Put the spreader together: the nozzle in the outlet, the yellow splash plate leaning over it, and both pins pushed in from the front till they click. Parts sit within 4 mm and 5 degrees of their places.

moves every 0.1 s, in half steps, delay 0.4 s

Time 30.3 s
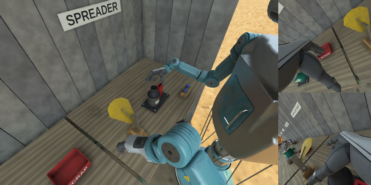C544 R521642423474529408404499527072t515488623i516605624m506544574e620644429 L497615295500600500593500462096t515512623i521394624m504394625e560600235

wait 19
R492484482510502498500t500505501i499489501
R483464462520506494500t500511501i499483501
R475450444528508490500t500512501i500484501
R471444436534510487500t500513500i500487500
R469442433536512487500t500512500i500493500e448492495
R469442433536512487500t500501500i500498500e432488487
R469448433534512487500t500511500i501488499m500500499
R469458435536512487500t500502500i500499500m500499500
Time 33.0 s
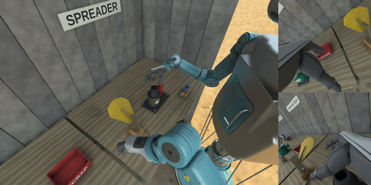C544 R516634412472548417405500532050t515501624i515587625m506544574e616643430 L497615295500600500593500462096t515512623i521394624m504394625e560600235

R469468435536512487500t500504500m500500501e414468483
R467476433536512487500t500501500m500500501e414456493
R467490431536512487500e418446499
R467500431536512487500e420440495
R469510431534512487500e422438485
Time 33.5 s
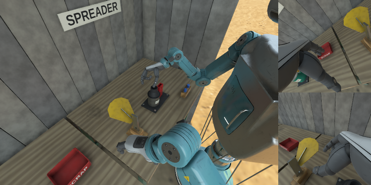C544 R507622395472575441409499542037t515510624i515580625m506543574e595637426 L497615295500600500593500462096t515512623i521394624m504394625e559600235

R469520431534510487500e428436471
R469530431536510485500e433436457
R467534431536510487500e441442435
R467538431536512487500e451448417
R469538431534510487500e457442413
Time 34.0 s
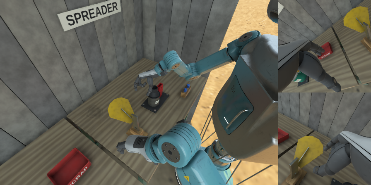C544 R500623379476592469414495551037t515511624i515582625m506543575e578625424 L497615295500600500593500462096t515512623i521394624m504394625e559600235

R477542446526508492500e467446431
R483542466518506494500e483462452
R492528486e492480474
R498510494502500500500
hold
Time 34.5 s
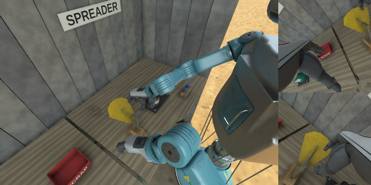C544 R491633362486599502418487556037t515511624i515582625m506543575e563608406 L497615295500600500593500462096t515512623i521394624m504394625e559600235

hold
R500520500500500498500t500503500i500497500e500500504
R498540500t500504500i500496500m500500499e500500504
R498546500t501516498i501484498m500500497e500500504
R500544500t500503500i500498500m500500499e500498504
